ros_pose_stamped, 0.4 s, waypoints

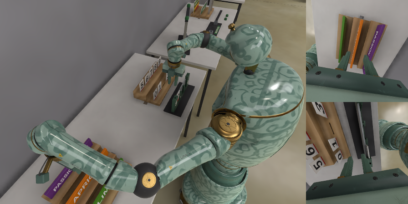R 431 -35 1003, -1 0 -100, -99 -15 1, 26. L 476 603 1063, 1 -1 -100, 99 15 1, 40. Base. Camera 89 668 1695, 38 -56 -74, -83 -55 -1
right_pose: {position: {x: 0.4311, y: -0.0349, z: 1.0030}, orientation: {x: 0.757, y: -0.654, z: -0.002, w: 0.002}}
right_gripper: {position: 0.0258}
left_pose: {position: {x: 0.4757, y: 0.6029, z: 1.0634}, orientation: {x: 0.651, y: 0.759, z: -0.001, w: 0.010}}
left_gripper: {position: 0.0401}
base: {forward: 0.0000, left: 0.0000, turn_left: 0.000}

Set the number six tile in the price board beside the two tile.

right_pose: {position: {x: 0.5930, y: -0.0475, z: 1.0121}, orientation: {x: 0.759, y: -0.651, z: 0.002, w: 0.002}}
left_pose: {position: {x: 0.4760, y: 0.6029, z: 1.0633}, orientation: {x: 0.651, y: 0.759, z: -0.001, w: 0.010}}
base: {forward: 0.0001, left: 0.0000, turn_left: 0.000}
